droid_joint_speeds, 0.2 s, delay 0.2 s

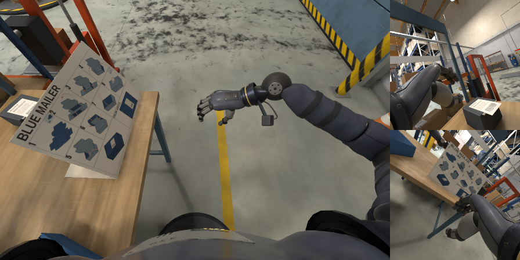R joints 43 51 -53 113 93 -51 -37, 457 -92 957, 6 28 -96, 19 94 29, 53, tips 15 13 124, 21 81 125, 4 81 125, -12 82 121, -27 84 110. L joints -43 61 30 95 96 22 -13, 489 637 1021, 86 14 -49, -42 -38 -83, 35, tips 15 -22 125, 24 -72 126, 6 -72 126, -10 -40 66, -22 -39 60. Torso joints 730. Base. Head -5 57. Camera 119 -6 1428, 54 -5 -84, -9 -100 0

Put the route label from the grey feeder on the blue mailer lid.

[-0.01, 0.01, 0.01, 0.01, 0.01, 0.01, -0.01, 0.45, 0.000, 0.000, 0.000, 0.000, 0.000, 0.000, 0.000, 0.000, 0.000, 0.000, 0.000, 0.000, 0.000, 0.000, 0.000, 0.64, -0.12, -0.81, -0.32, -0.37, 0.30, 0.15, 0.64, 0.000, 0.000, 0.000, 0.000, 0.000, 0.000, 0.000, 0.000, 0.000, 0.000, 0.000, 0.000, 0.000, 0.000, 0.000, 0.000, 0.000, 0.000, 0.00, 0.00, 0.00]
